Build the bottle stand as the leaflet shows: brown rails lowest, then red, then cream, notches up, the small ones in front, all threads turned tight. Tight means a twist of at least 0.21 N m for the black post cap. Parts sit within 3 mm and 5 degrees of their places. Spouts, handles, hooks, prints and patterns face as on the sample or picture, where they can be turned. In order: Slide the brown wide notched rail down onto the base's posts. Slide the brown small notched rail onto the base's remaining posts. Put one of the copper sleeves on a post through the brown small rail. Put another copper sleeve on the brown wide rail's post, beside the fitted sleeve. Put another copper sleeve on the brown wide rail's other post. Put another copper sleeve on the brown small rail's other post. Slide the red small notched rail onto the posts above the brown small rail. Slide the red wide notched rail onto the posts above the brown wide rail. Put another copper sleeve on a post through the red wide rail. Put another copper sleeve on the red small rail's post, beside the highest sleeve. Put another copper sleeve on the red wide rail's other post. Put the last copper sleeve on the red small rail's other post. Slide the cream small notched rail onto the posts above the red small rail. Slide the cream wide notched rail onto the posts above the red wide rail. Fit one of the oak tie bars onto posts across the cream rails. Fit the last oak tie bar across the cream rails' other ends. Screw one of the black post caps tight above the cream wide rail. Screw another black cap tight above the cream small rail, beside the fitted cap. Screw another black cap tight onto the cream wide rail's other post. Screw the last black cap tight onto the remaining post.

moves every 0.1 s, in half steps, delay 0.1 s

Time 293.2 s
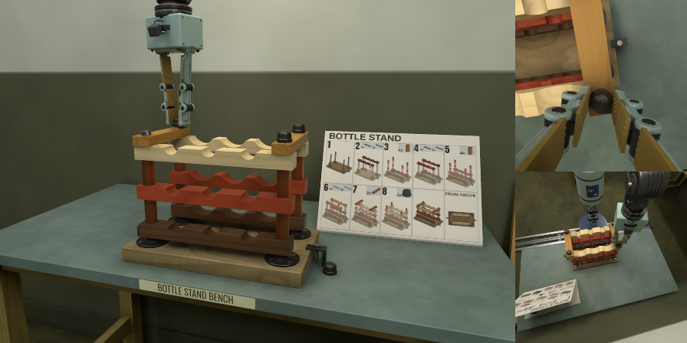C512 R448521503500600500420500560031e428357418

R500500500500580500500
R500500500500580500500
R500500500500580500500
R500500500500580500500
R500500500500580500500
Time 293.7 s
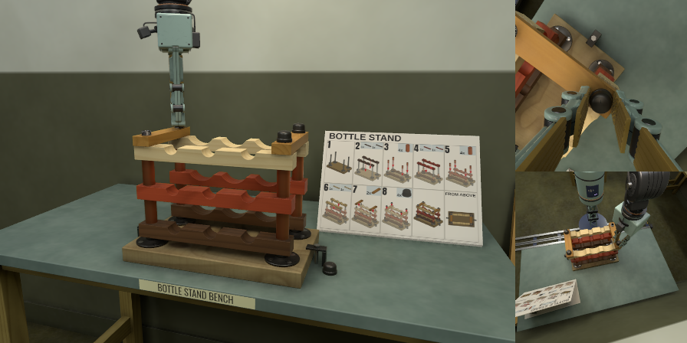C512 R448521503500600500485500599031e428357418

R500500500500580500500
R502500499500580500500
R502500499500580500500
R502500499500580500500
R500500500500580500500
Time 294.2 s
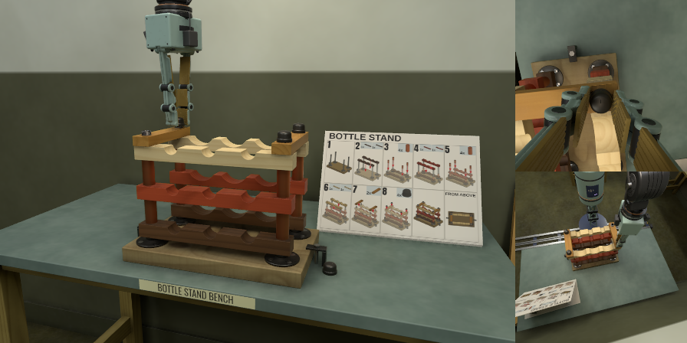C512 R448521503500600500558500582031e428357418

R500500500500580500500
R502500499500580500500
R502500499500580500500
R500500497500580500500
R499500498498580501500
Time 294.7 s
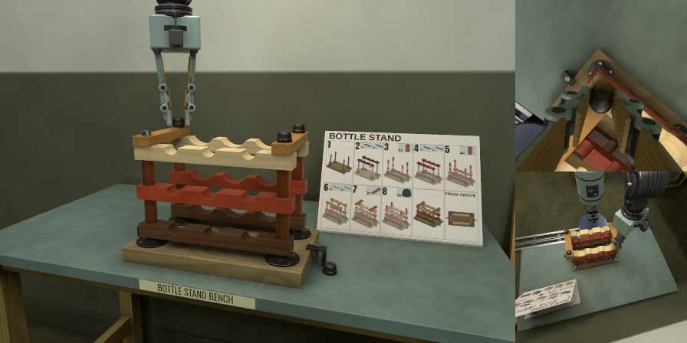C512 R448521503500600500598500519031e428357418

R499500498498580501500
R499500498498580501500
R500500497500580500500
R500500497500580500500
R499500498500578500500
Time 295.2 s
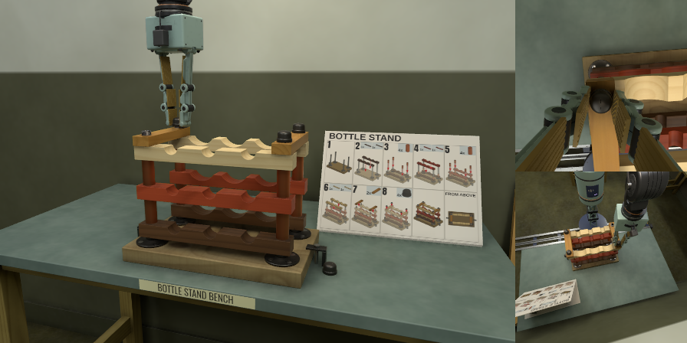C512 R448521503500600500584500445031e428357418

R499500498498578501500
R499500498498580501500
R499500498500580500500
R499500498500580500500
R499500498500580500500
